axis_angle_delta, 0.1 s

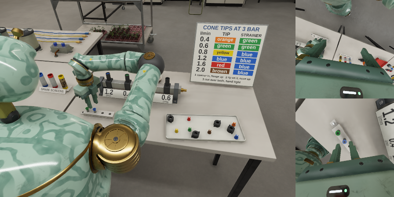R 442 -31 75, -1 0 -100, 87 -50 -1, 27. L 292 166 372, 1 0 -100, 0 100 0, 110. Base. Camera -195 -344 674, 75 6 -66, 5 -100 -4

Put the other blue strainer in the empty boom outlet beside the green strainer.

right position: 0.0 0.1 -0.2; rotation: 0.86 -0.02 0.51 0.1
left position: -0.1 0.0 0.0
base: 0.0 0.0 0.0
